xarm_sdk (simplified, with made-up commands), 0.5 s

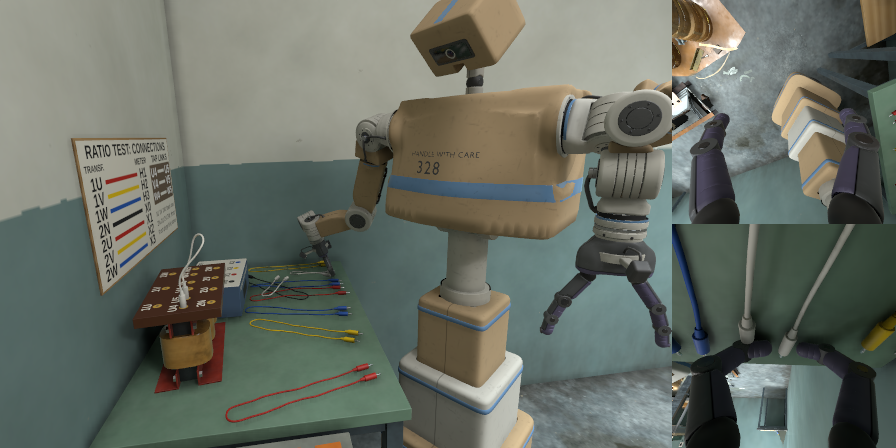R -81 -582 0, -30 23 -93, -61 -79 -1, 25, tips 0 -21 130, 0 21 130. L 251 331 236, 0 0 -100, 47 -88 0, 126, tips 0 75 146, 0 -74 147. Base. Camera 880 400 531, -69 -69 -23, -70 71 -3
right.set_servo_cartesian([-80.8, -581.6, 0.2, -179.7, 22.2, -37.5])
right.set_gripper_position(169)
right.move_thumb(0.0, -20.8, 130.0)
right.move_index(0.0, 20.9, 130.2)
left.set_servo_cartesian([251.1, 330.8, 236.3, -179.9, 0.2, 28.2])
left.set_gripper_position(850)
left.move_thumb(0.0, 74.6, 146.0)
left.move_index(0.0, -74.1, 146.5)
base.move(0.0, 0.0, 0.0)

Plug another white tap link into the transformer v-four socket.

right.set_servo_cartesian([-80.3, -583.3, -0.4, -179.7, 22.2, -42.6])
right.set_gripper_position(172)
right.move_thumb(0.0, -21.8, 130.1)
right.move_index(0.0, 20.8, 131.0)
left.set_servo_cartesian([251.0, 330.7, 236.3, -179.9, 0.2, 28.2])
base.move(0.1, -0.1, 0.0)
